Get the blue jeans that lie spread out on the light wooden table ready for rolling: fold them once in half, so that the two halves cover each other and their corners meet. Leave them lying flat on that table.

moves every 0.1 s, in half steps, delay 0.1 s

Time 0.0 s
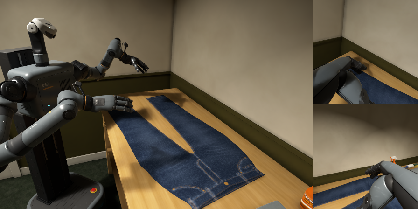C524 R459596453540560569591468475096t517487622i529606624m506607625r482607621e350624394 L479584574566563460459486410096t517513622i529394624m506393625r482393621e391607623

hold
Re494482487
Re486454467
Re481434457
Re481428459
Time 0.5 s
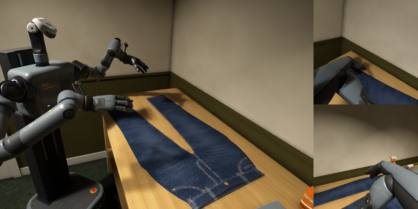C524 R459596453540561569591468475096t517487622i529606623m506607625r482607621e349619391 L479584574566563460459486410096t517513622i529394624m506393625r482393621e391607623

Re482426466
R499500502e483426471
Re488430479
Re491434484
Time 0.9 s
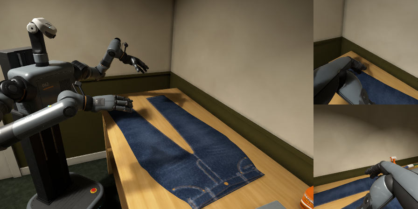C524 R459596453540561569591468475096t517487622i529606623m506607625r482607621e345603383 L479584574566563460459486410096t517513622i529394624m506393625r482393621e391607623

Re490432486
R499502497e493432491
R503502497506502502500t500504501i500496501m500496500r500496500e494450494 L501502503t500496501i500504501m500504500r500505500
R512506496516504502500t500509502i499491501m500490500r501490500e501488498 L506512506502502501500t500491502i499509501m500510500r501510500
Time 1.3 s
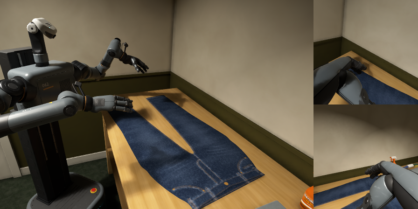C524 R459596453540560569591468474096t517487622i529606624m506607625r482607621e343588380 L479584574566563460459486410096t517513622i529394624m506393625r482393621e391607623

R522514493529506502500t500510501i499489501m500488500r501488500e506524502 L511524512505506504500t500490501i499511501m500512500r501512500
R531522490542510502500t500512501i499488500m500488500r501489500e511546506 L515534518507508505500t500488500i499512500m500512500r501512500
R536526487552514504500t500512500i499488500m500488500r501488500 L515542522507508505500t500489500i499512500m500512500r501512500
R537528486554514504500t500508500i500495500m500494500r501494500 L513544524507508505500t500494500i500501500m500502500r501506500
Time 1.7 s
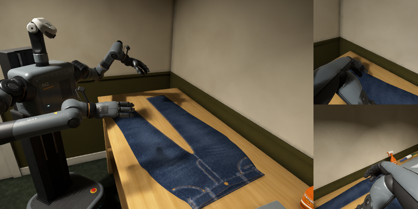C524 R465599452544542579590478462075t517501624i528591625m506593625r483593621e344590380 L481591578563567459455489412074t517499624i528409625m506407625r483408621e387609623

R533528484552514502500t500506500i500497500r501494500 L511540523507508505500t500490500i500505500m500504500r501506500
R526524488546512502500t499500500m500499500r500499500e513520507 L508534520507506505500t500496500m500504500r500503500
R523520489542510502500t500501500r500497500e517492500 L505530517508506503500t500497500i500504500
R524520485544512501500t500510500i500494500m500496500e514524509 L503532516508506503500t500495500i500502500m500502500
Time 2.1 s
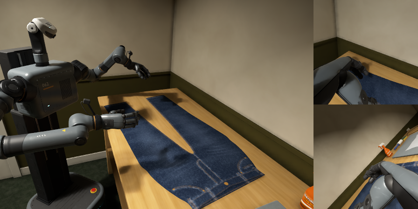C524 R471603449551511585586497449064t517507624i527587625m506588625r484586621e347600383 L484599582558571460450492414060t517491624i527415625m506414625r484415621e381612622

R527526484550516503500t500501500i500499500m500499500e510562520 L502536518507508505500t500486499i500506500m500503500
R527528484554516504500t500509500i500494500m500496500e510566525 L502536518507508505500t500498500i500502500m500501500
R524526485554516502500t500497500i500501500m500499500 L500536517507508505500t500505500i500499500
R523522489552516502500m500499500 L500536517507508505500
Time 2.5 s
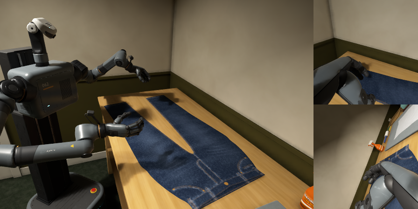C524 R477608446561480577579520442054t517513624i527582625m506585625r484584621e350609386 L484607586553575461445495416050t517484623i527418625m506416625r484415621e376614621

R523524489554516502500 L498536516509508505500
R523524489554516502500 L497534516509508505500
R520522490554516504500 L495532513507510505500
R520522490554516504500 L494532511507508505500
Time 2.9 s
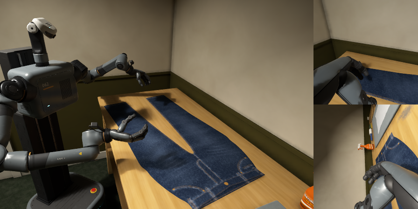C524 R483612443569453555572544446058t517509624i527584625m506584625r484584621e353622394 L484615590548579462440498420058t517490624i527416625m506416625r484415621e371614621

R520522492554518504500 L492532510507508505500
R520520492554518504500 L492532510509508505500
R520520492554518504500 L492530510509508505500
R519518494552518502500 L490530509507508505500
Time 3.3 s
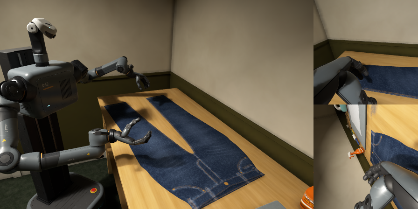C524 R487616440576439523564566460058t517509624i527584625m506584625r484584621e357633404 L482622592542583464435500424058t517490624i527416625m506416625r484415621e366614620

R518518496552518502500 L489528507507508505500
R518518496554518504500 L488528504507508505500
R518518496554518504500 L488528504507508505500
R517518495554518504500 L488526504509508505500
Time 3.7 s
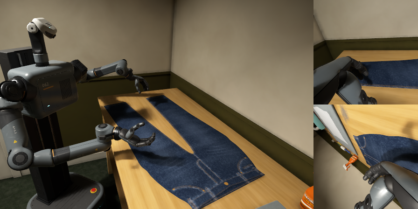C524 R492621437578439486559579482058t517509624i527584625m506584625r484584621e361640416 L479629593537586466430502428058t517490624i527416625m506416625r484415621e362613620

R517516495552518504500 L489524502509508505500e489500496
R517518495552520504500 L487524502507508505500
R517516495554520504500e534500542 L485524501507508505500
R516516497554518504500e540484514 L485524499507508505500
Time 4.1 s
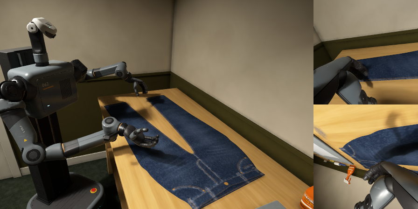C524 R495625435574453452556582506058t517509624i527584625m506584625r484584621e367644428 L476635594532590470426504433058t517490624i527416625m506416625r484415621e359613619

R515516499552520502500e544474496 L486522497507510505500
R516518497552520504500e544470490 L484522497508508507500
R516518497552520504500e543466488 L482522496509508505500e489502496
R515516499552520504500e540464489 L482520496507508505500e485514488
